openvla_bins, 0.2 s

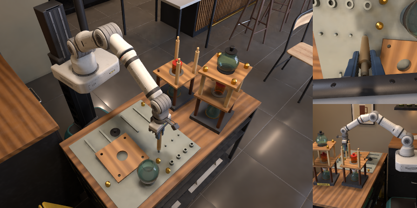R 16 150 1114, -1 68 73, -61 58 -54, 21. Camera 1082, 2 -68 -73

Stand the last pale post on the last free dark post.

128 99 123 128 128 128 0
